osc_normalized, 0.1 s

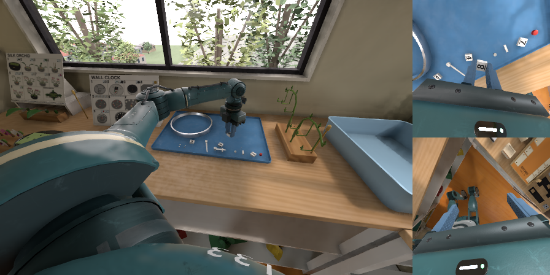R 349 -312 404, 0 0 -100, 0 -100 0, 110. L 548 361 99, 1 0 -100, -16 -99 0, 21. Base. Head 45 38. Camera 90 61 491, 56 56 -62, 71 -71 0

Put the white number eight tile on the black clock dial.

[0.000, 0.000, 0.000, 0.000, 0.000, 0.000, -1.00, -0.136, 0.106, 0.006, 0.010, 0.003, -0.054, 0.82, 0.000, 0.000, 0.000, 0.000, 0.000]
